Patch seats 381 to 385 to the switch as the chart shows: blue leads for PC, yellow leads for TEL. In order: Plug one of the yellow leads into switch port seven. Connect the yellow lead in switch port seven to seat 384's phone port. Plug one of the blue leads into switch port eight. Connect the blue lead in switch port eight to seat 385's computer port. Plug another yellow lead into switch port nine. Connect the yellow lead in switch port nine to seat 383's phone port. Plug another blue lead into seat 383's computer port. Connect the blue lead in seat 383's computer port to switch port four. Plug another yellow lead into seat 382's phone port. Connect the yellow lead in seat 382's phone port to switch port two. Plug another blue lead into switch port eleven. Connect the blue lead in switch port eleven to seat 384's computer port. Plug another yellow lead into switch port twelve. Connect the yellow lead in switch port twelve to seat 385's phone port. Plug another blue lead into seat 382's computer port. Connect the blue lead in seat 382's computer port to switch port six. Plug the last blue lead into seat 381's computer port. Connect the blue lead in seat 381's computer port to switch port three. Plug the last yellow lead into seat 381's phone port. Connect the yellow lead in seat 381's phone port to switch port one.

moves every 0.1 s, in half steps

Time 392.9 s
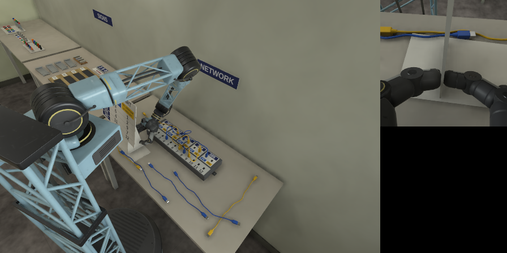C543 R438748471448564443426500568000t500486658i530594676m500509660r470594676e502605458

Rt500499500
Rt500499500m500501500
Rt500498500i500502499m500502500r500502499
Rt500494500i500506498m500507500r500506498
Rt500491500i500517491m500511500r500518491
Rt500489501i500520489m500512500r500520489
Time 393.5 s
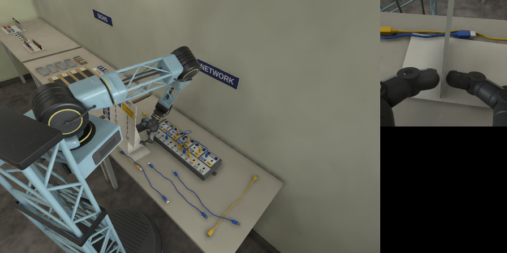C543 R438748471448564443426501567011t500481658i530601673m500515660r470601673e502605458

Rt500492500i500519488r500518488
R499500502t500496500i500514490r500514489
Ri500509492r500510492
Ri500506495
Rr500503497
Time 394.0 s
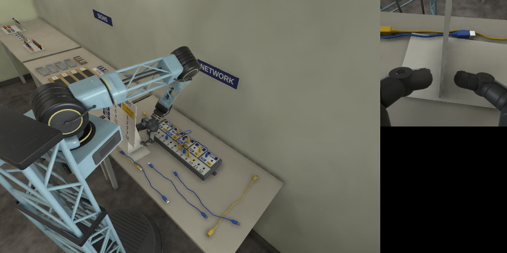C543 R438748471448564443426501567027t500474658i530622659m500524660r470623658e502605458

Ri500502498r500501499
Rr500501499
R503496502
R508494507
R518484517i500503497
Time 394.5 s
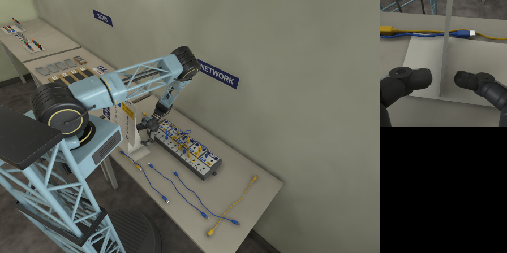C543 R438748472448564443426500567027t500474658i530620661m500524660r470625657e502605458

R528474528i500503497e508488491
R537460540i500503497e506478490
R544450544i500503497
R535456539500500500500i500503497
R517474522i500503497
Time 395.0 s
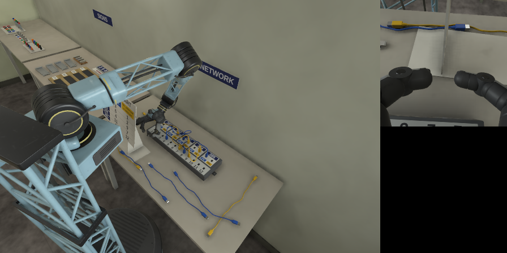C543 R448738482448564443426500568027t500474658i530617664m500524660r470625657e503599457

R503496502
Ri500505496
R500500500i500506495
R498496508503498495500
R493490524508492486500i500505496
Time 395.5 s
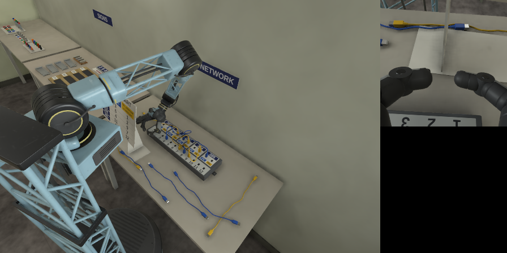C543 R448737483449565443426501567027t500474658i530619662m500524660r470625657e503598457

R484480546515486474500i500505496
R474472568523480465500i500505496
R467468580529478462500i500503497
R465470584534476462500
R473480582538474467500
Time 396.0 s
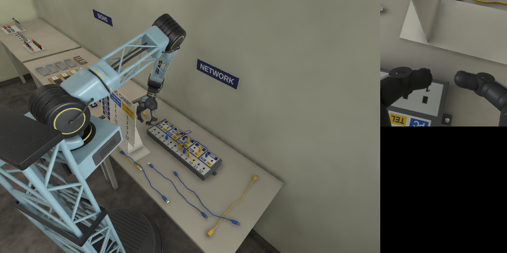C543 R443731500481586454417511555027t500474658i530624658m500524660r470625657e482576472

R481494579539474469500
R493508575541472473500e408444539
R501518574542468476500e409458537
R505520570541464482500
R507522567539460485500
